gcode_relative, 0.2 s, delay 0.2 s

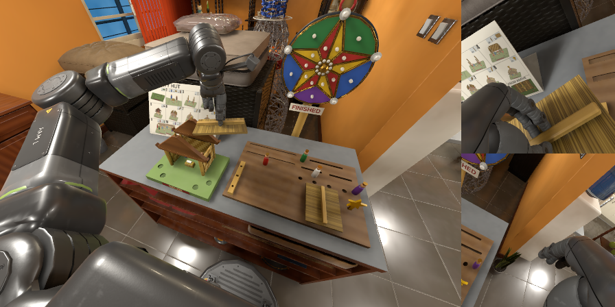R 382 -398 461, 0 0 -100, 98 -17 0, 96, tips 15 -12 123, 21 106 124, 4 106 125, -13 107 122, -28 104 102. L 470 210 306, -22 -10 -97, -89 -38 24, 9, tips 15 -33 124, 25 -57 126, 6 -57 125, -10 -43 56, -22 -41 51. Base. Head 20 46. Camera 74 26 607, 64 24 -73, 34 -94 -1

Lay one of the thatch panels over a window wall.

T1 G91 G1 X-0.1 Y0.4 Z0.2
T2 G91 G1 X1.4 Y41.5 Z5.0 A-1.3 B2.7 C7.4 S0.0
